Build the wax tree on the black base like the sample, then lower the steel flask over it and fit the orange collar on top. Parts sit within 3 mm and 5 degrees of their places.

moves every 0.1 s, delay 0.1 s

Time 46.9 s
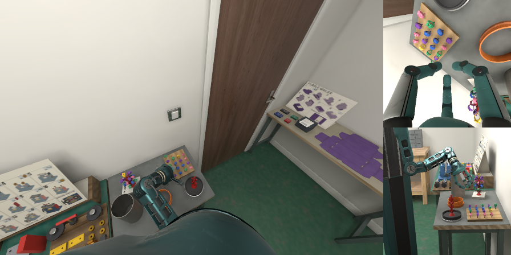C547 R467680331494589545419522446025t500479653i518510652m482510652e500651249 E520547

R501507517494492501500
R502510523493489502500
R503513530491485502500
R503515536489481502500
R504517543488478503500
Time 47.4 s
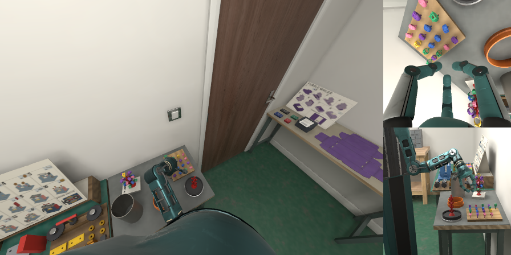C547 R468685341484593532430512430025t500479653i518510652m482510652e499650254 E520547

R505519547487477504500
R505519546488477505500
R505518543489477505500
R504515536490479504500
R504512530492481503500
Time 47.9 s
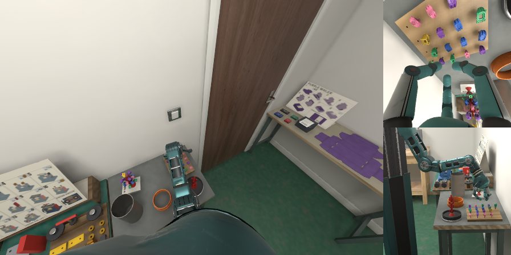C547 R470695362470595502463490408025t500479653i518510652m482510652e497643278 E520547

R503510521495485503500
R502509514497490502500
R500508506499495501500
R498507501
R498505498
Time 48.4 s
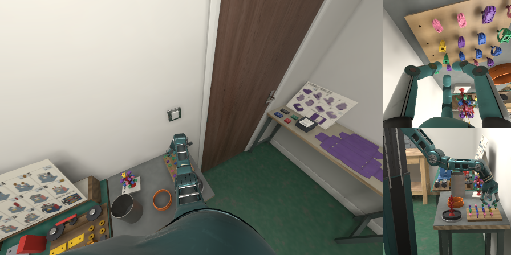C547 R471700370468594488482482403025t500479653i518510652m482510652e497632296 E520547

hold
hold
hold
hold
R498504502499499499500
R495508502499498499500
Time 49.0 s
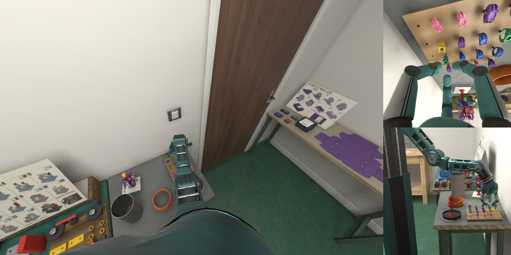C547 R470701370468594489482482403025t500479653i518510652m482510652e497632295 E520547

R494511502499498499500
R495513499499499499500
R496510499
R498508498
hold
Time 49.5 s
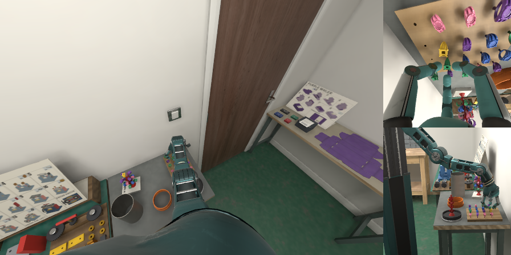C547 R468706370470594486484481403025t500479653i518510652m482510652e495629299 E520547

R500501500
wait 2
Rt500504500i497499500
hold
Rt500504500
Rt500503500i497498500
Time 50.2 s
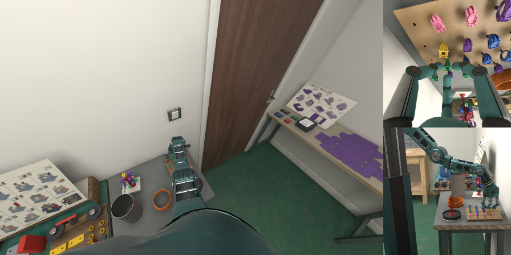C547 R468707370470594486484481403022t500482653i516509653m482510652e495629299 E520547

hold
hold
Ri497498499
Rt500502499i496498499
Ri496497498
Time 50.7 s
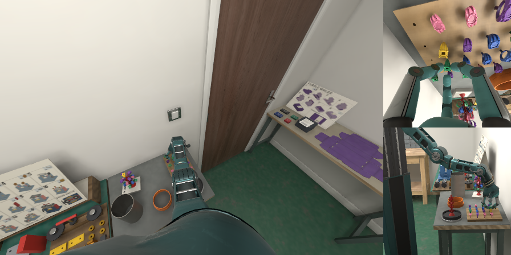C547 R468707370470594486484481403020t500483653i515508653m482510652e495629299 E520547

Rt500503498
Rt500504498i496498498
hold
hold
hold
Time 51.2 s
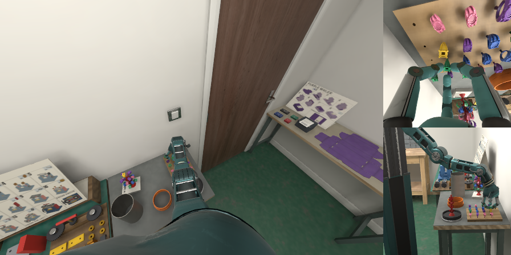C547 R468707370470594486484481403019t500484652i514508653m482510652e495629299 E520547

R501500499501500501500
hold
R501500499502500501500
hold
R501500499501500501500
